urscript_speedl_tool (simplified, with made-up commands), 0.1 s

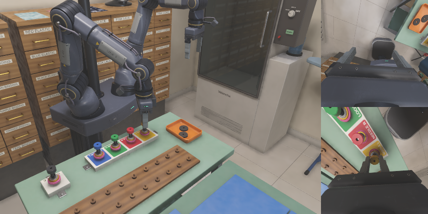R -56 548 814, 0 100 0, -21 0 98, 27. L 161 364 1141, 0 100 0, -54 0 -84, 110. Base. Camera 624, 1 50 86, 100 -1 0

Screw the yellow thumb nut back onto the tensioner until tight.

right: speedl(in_tool([-0.003, -0.005, 0.001, 0.00, 0.00, 1.97]), a=5)
right: rq_move(254)
left: speedl(in_tool([0.000, 0.000, 0.000, 0.00, 0.00, 0.00]), a=5)
left: rq_move(0)
set_base([0.000, 0.000, 0.00])
